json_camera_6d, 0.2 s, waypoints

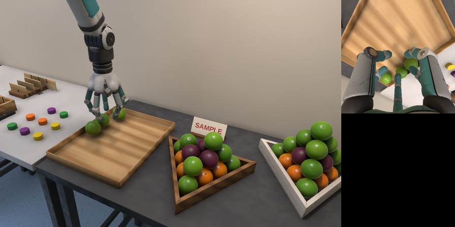R -217 -5 875, -3 87 49, -82 -30 49, 57, tips 0 -36 147, 35 -12 147, 22 29 147, -22 29 146, -35 -11 147. Base. Camera 1404, 4 -87 -49
{"arm": {"position": [-0.217, -0.005, 0.875], "rotation": [-0.578, 0.383, -0.720, -0.815, -0.305, 0.493], "gripper": 0.057, "thumb": [0.000, -0.036, 0.147], "index": [0.035, -0.012, 0.147], "middle": [0.022, 0.029, 0.147], "ring": [-0.022, 0.029, 0.146], "little": [-0.035, -0.011, 0.147]}, "base": [0.000, 0.000, 0.000]}

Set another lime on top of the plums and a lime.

{"arm": {"position": [-0.261, -0.001, 0.901], "rotation": [-0.620, 0.367, -0.693, -0.784, -0.334, 0.524], "gripper": 0.057, "thumb": [0.000, -0.036, 0.147], "index": [0.035, -0.012, 0.147], "middle": [0.022, 0.029, 0.147], "ring": [-0.022, 0.029, 0.146], "little": [-0.035, -0.011, 0.147]}, "base": [0.000, 0.000, 0.000]}
